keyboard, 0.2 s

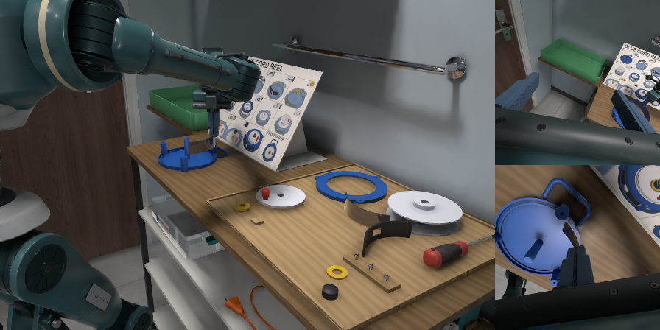R -98 371 1170, 0 100 -4, 100 0 -7, 2. L -593 41 1247, 58 38 72, 78 1 -63, 110. Base. Camera 459, 0 38 93, 100 0 0

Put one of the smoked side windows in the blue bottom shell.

R> x2
